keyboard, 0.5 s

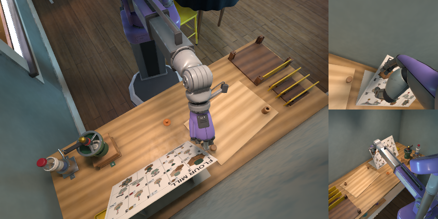R 96 592 164, 0 100 0, 17 0 -99, 46, tips 15 17 122, 24 78 123, 6 77 123, -8 31 78, -18 32 70. Base. Camera 843, -7 91 42, 100 8 0

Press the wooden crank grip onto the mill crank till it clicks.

> d64 f63 q4
